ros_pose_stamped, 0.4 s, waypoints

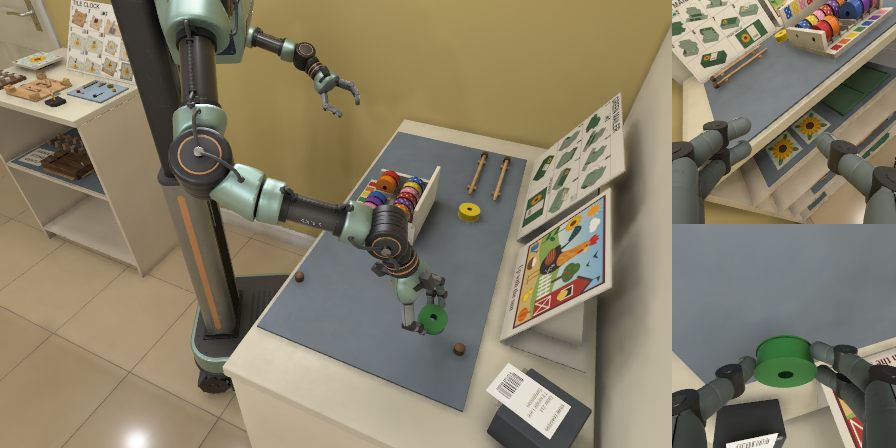R 467 -593 82, 41 -5 -91, 58 78 22, 47, tips 0 -32 145, 12 30 146, -12 34 147. L 386 238 121, 57 -67 -47, -81 -40 -43, 56, tips 0 37 146, 12 -36 147, -12 -36 147. Base. Camera 246 -1112 782, 6 75 -66, 100 -8 0
right_pose: {position: {x: 0.4668, y: -0.5929, z: 0.0823}, orientation: {x: 0.327, y: 0.921, z: 0.046, w: 0.206}}
right_gripper: {position: 0.0471}
right_thumb: {thumb_x: 0.0000, thumb_y: -0.0320, thumb_z: 0.1453}
right_index: {index_x: 0.0115, index_y: 0.0301, index_z: 0.1463}
right_middle: {middle_x: -0.0115, middle_y: 0.0342, middle_z: 0.1466}
left_pose: {position: {x: 0.3857, y: 0.2379, z: 0.1212}, orientation: {x: 0.664, y: -0.542, z: 0.507, w: 0.093}}
left_gripper: {position: 0.0558}
left_thumb: {thumb_x: 0.0000, thumb_y: 0.0366, thumb_z: 0.1456}
left_index: {index_x: 0.0115, index_y: -0.0362, index_z: 0.1467}
left_middle: {middle_x: -0.0115, middle_y: -0.0364, middle_z: 0.1470}
base: {forward: 0.0000, left: 0.0000, turn_left: 0.000}

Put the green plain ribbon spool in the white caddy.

right_pose: {position: {x: 0.4543, y: -0.4720, z: 0.1058}, orientation: {x: 0.464, y: 0.854, z: 0.201, w: 0.120}}
right_gripper: {position: 0.0324}
right_thumb: {thumb_x: 0.0000, thumb_y: -0.0217, thumb_z: 0.1431}
right_index: {index_x: 0.0115, index_y: 0.0260, index_z: 0.1450}
right_middle: {middle_x: -0.0115, middle_y: 0.0217, middle_z: 0.1445}
left_pose: {position: {x: 0.3856, y: 0.2378, z: 0.1212}, orientation: {x: 0.664, y: -0.542, z: 0.507, w: 0.093}}
left_gripper: {position: 0.0544}
left_thumb: {thumb_x: 0.0000, thumb_y: 0.0365, thumb_z: 0.1456}
left_index: {index_x: 0.0115, index_y: -0.0361, index_z: 0.1468}
left_middle: {middle_x: -0.0115, middle_y: -0.0360, middle_z: 0.1470}
